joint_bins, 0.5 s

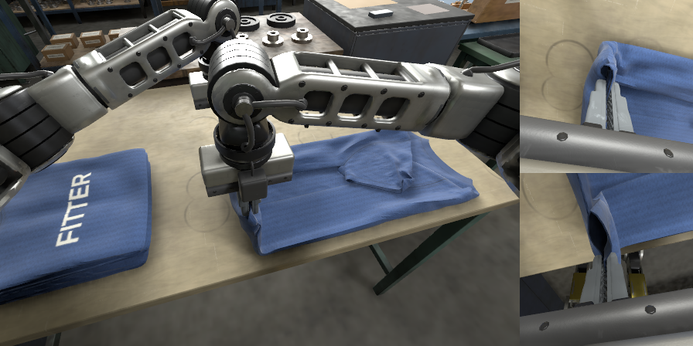R joints 82 13 -82 109 -96 98 81, 335 17 931, 1 0 -100, 25 -97 0, 4. L joints 76 14 -67 71 -109 103 66, 525 66 930, 0 0 -100, 25 -97 0, 4. Torso joints 386. Base. Head 0 49. Camera 118 0 1257, 66 0 -75, 0 -100 0

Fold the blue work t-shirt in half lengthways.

157 167 136 143 163 131 109 0 158 83 126 72 134 135 122 0 136 128 128 128 128 128
